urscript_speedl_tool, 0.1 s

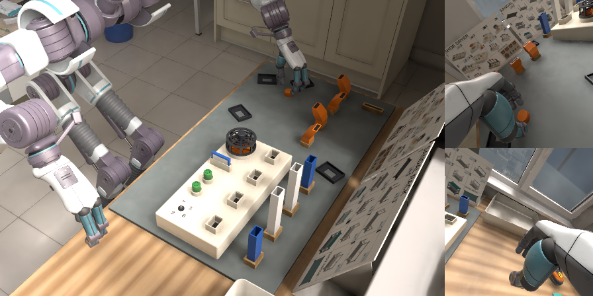R -279 841 665, -1 100 0, 67 0 -75, 45, tips 22 26 153, 30 90 155, 6 91 155. L 249 1023 1443, 0 100 0, -66 0 75, 40, tips 21 -28 153, 34 -89 154, 9 -88 154. Base. Camera 1077, 1 68 73, 100 -1 0

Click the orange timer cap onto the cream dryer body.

speedl(in_tool([0.000, 0.000, 0.000, 0.00, 0.00, 0.00]), a=5) # right
rq_move(159) # right
set_thumb([0.000, 0.000, 0.000]) # right
set_index([0.000, 0.000, 0.000]) # right
set_middle([0.000, 0.000, 0.000]) # right
speedl(in_tool([-0.005, 0.000, 0.060, 0.00, 0.00, 0.00]), a=5) # left
rq_move(168) # left
set_thumb([0.000, 0.000, 0.000]) # left
set_index([0.000, 0.000, 0.000]) # left
set_middle([0.000, 0.000, 0.000]) # left
set_base([0.000, 0.000, 0.00])
